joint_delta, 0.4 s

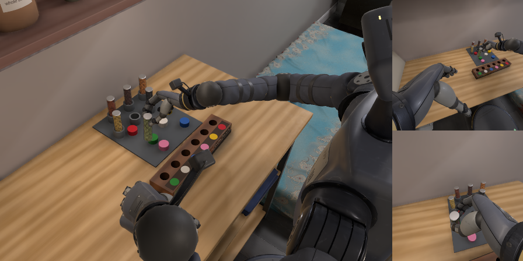R joints 52 29 -59 107 16 -76 112, 622 -53 165, 39 55 -74, 82 -57 1, 23, tips 15 28 124, 23 66 125, 6 65 125, -10 41 58, -22 41 52. L joints 2 73 44 133 110 -92 50, 334 285 363, -12 -50 -86, -99 10 8, 96, tips 15 12 123, 21 -106 124, 4 -106 125, -13 -107 122, -28 -104 102. Torso joints 690. Base. Camera 144 569 907, 32 -63 -71, -87 -50 5

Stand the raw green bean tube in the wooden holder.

R474470459621476432513485t501506499i500498500m500497499r499500499l500500500 B500500500
